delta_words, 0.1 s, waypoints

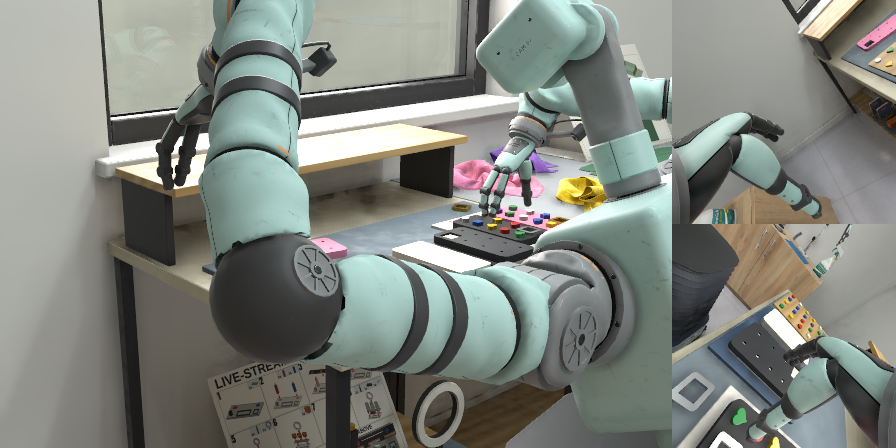R 292 388 1441, 0 100 0, -76 0 -65, 81, tips 13 -11 103, 18 88 105, 3 89 105. L -128 211 862, 0 100 0, 77 0 -64, 81, tips 13 10 103, 18 -89 104, 3 -90 105. Base. Camera 479, 0 28 96, 100 0 0

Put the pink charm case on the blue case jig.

R right 9 away 8 ccw 1t500500500i500500500m500500500 L left 1 near 1 B500501500
